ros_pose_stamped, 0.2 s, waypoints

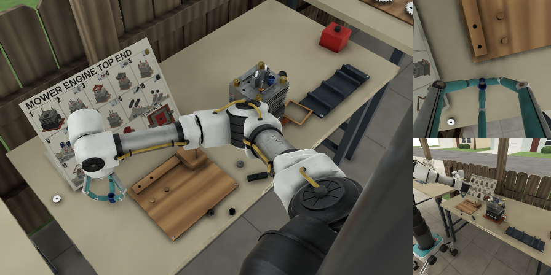R 573 -156 50, 0 0 -100, -64 77 0, 17, tips 0 -14 199, 13 7 199, -14 8 199. Base. Camera 8 103 1024, 40 -48 -79, -77 -64 0
pose: {position: {x: 0.5734, y: -0.1559, z: 0.0503}, orientation: {x: 0.341, y: -0.940, z: 0.000, w: 0.001}}
gripper: {position: 0.0168}
thumb: {thumb_x: 0.0000, thumb_y: -0.0138, thumb_z: 0.1988}
index: {index_x: 0.0125, index_y: 0.0074, index_z: 0.1988}
middle: {middle_x: -0.0138, middle_y: 0.0082, middle_z: 0.1990}
base: {forward: 0.0000, left: 0.0000, turn_left: 0.000}

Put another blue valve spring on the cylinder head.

pose: {position: {x: 0.5658, y: -0.1775, z: 0.0614}, orientation: {x: 0.283, y: -0.959, z: -0.001, w: 0.001}}
gripper: {position: 0.0020}
thumb: {thumb_x: 0.0000, thumb_y: -0.0060, thumb_z: 0.1964}
index: {index_x: 0.0016, index_y: 0.0017, index_z: 0.1953}
middle: {middle_x: -0.0029, middle_y: 0.0016, middle_z: 0.1955}
base: {forward: 0.0001, left: -0.0001, turn_left: 0.000}
